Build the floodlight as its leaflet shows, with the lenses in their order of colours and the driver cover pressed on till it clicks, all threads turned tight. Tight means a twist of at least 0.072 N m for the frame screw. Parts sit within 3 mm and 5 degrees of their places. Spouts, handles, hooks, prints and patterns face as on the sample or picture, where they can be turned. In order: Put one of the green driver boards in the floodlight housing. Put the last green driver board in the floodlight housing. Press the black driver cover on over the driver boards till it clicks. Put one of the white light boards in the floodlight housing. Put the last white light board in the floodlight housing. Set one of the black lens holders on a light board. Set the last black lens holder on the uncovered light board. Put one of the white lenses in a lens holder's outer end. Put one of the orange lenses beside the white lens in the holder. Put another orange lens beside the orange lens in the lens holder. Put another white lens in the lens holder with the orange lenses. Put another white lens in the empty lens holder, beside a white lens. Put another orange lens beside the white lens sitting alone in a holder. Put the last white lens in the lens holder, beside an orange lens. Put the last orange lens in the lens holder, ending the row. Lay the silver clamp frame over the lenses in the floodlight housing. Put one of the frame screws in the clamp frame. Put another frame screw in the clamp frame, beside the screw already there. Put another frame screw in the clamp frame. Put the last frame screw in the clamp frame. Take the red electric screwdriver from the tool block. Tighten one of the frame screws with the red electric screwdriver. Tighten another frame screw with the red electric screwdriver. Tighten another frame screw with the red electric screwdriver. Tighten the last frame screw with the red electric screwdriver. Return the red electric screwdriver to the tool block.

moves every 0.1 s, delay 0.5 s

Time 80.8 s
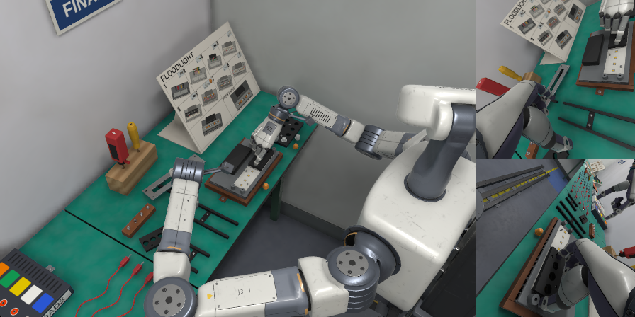C545 R522751503482598510449499414055t515497624i515592625m506544568r490541560l478541554e613731500 L469727444500600500525500403055t515501625i515405626m506456574r490460566l478461560e472685338

R500481502500502500500i500502500r500499501l500499501 L487506492500512500500
R501479505499506499500i501500500m500500501r500500502 L483508489500516500500
R503478513498512499500t500514500i500487500m500500502r500499503l501499503 L480509487500518500500
R505478524497516498500i500487500m500500502 L479509487500519500500
R507480532496519498500t500513500i500487500 L480510488500519500500
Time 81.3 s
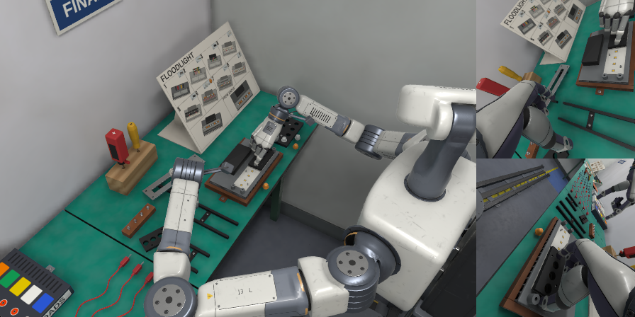C545 R523750503482598509449499414054t515499624i515594625m506544572r490541563l478541556e613731501 L468728444500600500523500403055t515501625i515405626m506456574r490460566l478461560e472685337

R508483536496520497500t500511500i500488500 L480511488500520500500
R508485537496519497500t500510500i500488500 L480512488500520500500
R509486538497519497500t500509500i500488500 L480512488500520500500
R509488538497519498500t500508500i500495500 L481513488500519500500
R508490538497520498500t500502500i500496500 L481513488500519500500
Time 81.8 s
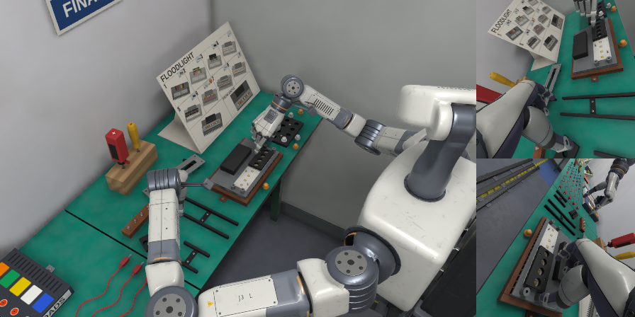C545 R524739510486598509435498424037t515511624i515583625m506544574r490540566l479539559e613726504 L459732438500600500494500400055t515501625i515405626m506456574r490460566l478461560e473688334

R508491539497520498500t500502500 L482514489500520500500e499504516
R509492539497520497500i500497500 L482515489500520500500e499503518
R509493538496519497500t500503499i500495499m500500498r500501498l500500498 L483517490500519500500
R509493539496519498500t500502500i500498500m500500501r500501500l501500500 L484518490500519500500
R508493536497517498500t500504499i500496499m500500499r500500498l500500499 L486520492500520500500
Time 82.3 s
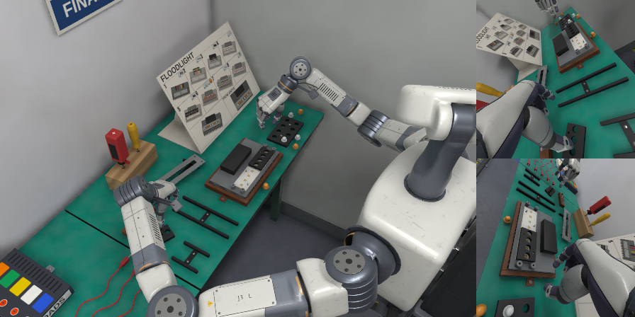C545 R528733527492599507415497447018t515523624i515569625m506544574r490540566l479539560e615722507 L450737432500600500465501406055t515501625i515405626m506456574r490460566l478461560e473692337

R506495529498514498500t500501500i500499500m500500501r500500501l500500501 L488522493500520501500
R504497519499509499500i500502500m500500501 L491521495500517501500
Rt500499501 L495517496500514500500
R501499502501501500500r500500501 L498511499500509500500
hold
